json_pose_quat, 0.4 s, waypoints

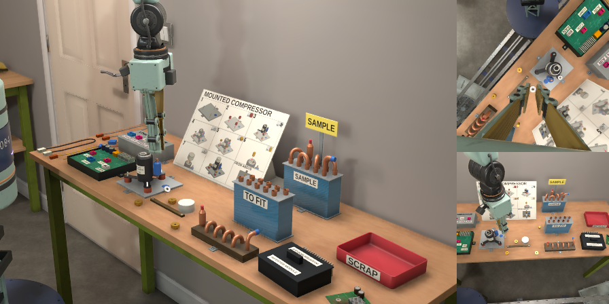R 568 -28 866, 2 -1 -100, 20 98 0, 17. Base. Camera 815 -1655 1458, -3 93 -35, 100 3 0
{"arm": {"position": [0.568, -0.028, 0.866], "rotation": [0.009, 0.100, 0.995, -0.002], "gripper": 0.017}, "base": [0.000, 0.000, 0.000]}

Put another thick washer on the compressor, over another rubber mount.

{"arm": {"position": [0.495, 0.038, 0.855], "rotation": [-0.002, 0.250, 0.968, 0.000], "gripper": 0.016}, "base": [0.000, 0.000, -0.001]}
